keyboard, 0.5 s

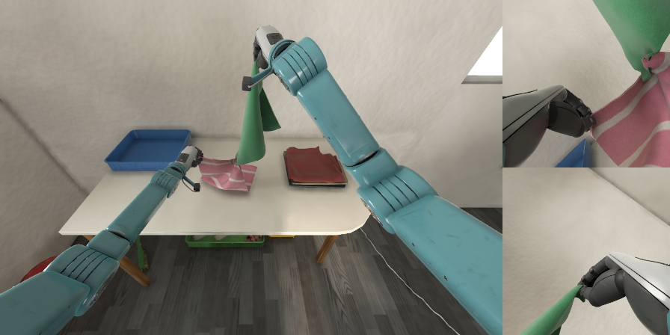R 22 128 560, -16 62 77, -13 -79 60, 0, tips 15 46 121, 22 55 126, 6 54 124. L -213 492 597, 12 73 68, -13 69 -72, 0, tips 21 -48 121, 22 -58 127, 5 -44 119. Base. Head 0 42. Camera 711, 0 67 74, 100 0 0

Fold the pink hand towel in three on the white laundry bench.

R> f35 s46 k1 L> f33 s40 k2
